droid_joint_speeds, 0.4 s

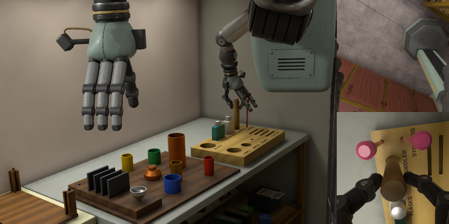R joints -1 97 -38 72 -59 7 -80, 259 -779 150, -12 -17 -98, -90 43 3, 25, tips 0 -22 145, 23 84 143, 0 21 146, -23 84 143. L joints 15 127 -8 128 -73 34 -144, 334 448 433, 0 0 -100, 0 -100 0, 126, tips 0 76 145, 23 -74 147, 0 -74 147, -23 -74 147. Torso joints 920. Base. Camera 70 1122 599, 25 -94 -24, -97 -24 -5

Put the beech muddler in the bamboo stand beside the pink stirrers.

[0.06, 0.22, -0.10, 0.16, 0.01, 0.13, 0.08, 0.73, 0.000, -0.014, 0.001, 0.000, 0.009, -0.007, 0.000, 0.013, 0.001, 0.000, 0.009, -0.007, 0.00, 0.00, -0.01, 0.00, 0.00, 0.00, 0.00, 0.00, 0.000, 0.000, 0.000, 0.000, 0.000, 0.000, 0.000, 0.000, 0.000, 0.000, 0.000, 0.000, 0.000, 0.000, 0.000, 0.000]
